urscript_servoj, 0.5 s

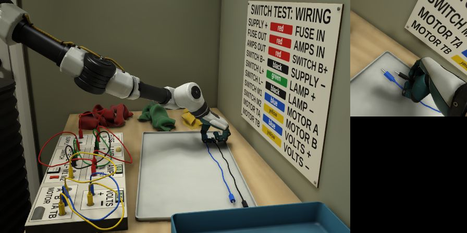R joints -1 61 50 43 -36 50, 286 -800 5, 8 2 -100, 37 -93 1, 9, tips 18 29 107, 18 63 107, 6 44 74, -10 41 66, -22 39 60. Torso joints 348. Base. Camera -923 -917 503, 93 20 -31, 21 -98 0
servoj([-0.0253, 1.0580, 0.8683, 0.7489, -0.6370, 0.8660])
rq_move(230)
set_thumb([0.018, 0.029, 0.107])
set_index([0.018, 0.063, 0.107])
set_middle([0.006, 0.044, 0.074])
set_ring([-0.010, 0.041, 0.066])
set_little([-0.022, 0.039, 0.060])
set_torso([0.348])
set_base([0.000, 0.000, 0.0000])

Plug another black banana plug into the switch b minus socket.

servoj([-0.0147, 1.0510, 0.8610, 0.7471, -0.6468, 0.8537])
rq_move(255)
set_thumb([0.018, 0.036, 0.107])
set_index([0.019, 0.055, 0.108])
set_ring([-0.010, 0.041, 0.065])
set_little([-0.021, 0.039, 0.060])
set_base([0.000, 0.000, 0.0003])
